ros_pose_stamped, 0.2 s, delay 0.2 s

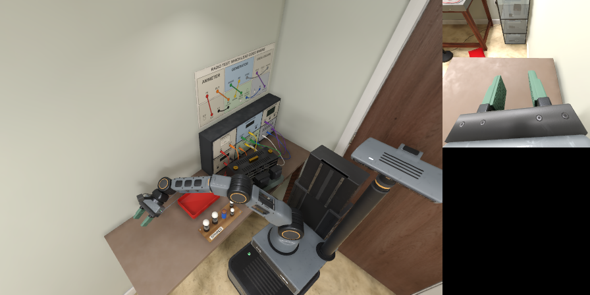R 602 -409 139, 86 15 -48, 24 -96 14, 42. Base. Camera 615 190 1039, -45 -58 -68, -80 60 1
pose: {position: {x: 0.6019, y: -0.4094, z: 0.1394}, orientation: {x: -0.849, y: -0.141, z: -0.509, w: 0.003}}
gripper: {position: 0.0416}
base: {forward: 0.0000, left: 0.0000, turn_left: 0.000}

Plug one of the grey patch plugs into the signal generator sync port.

pose: {position: {x: 0.5254, y: -0.4904, z: 0.0800}, orientation: {x: -0.874, y: -0.047, z: -0.484, w: -0.003}}
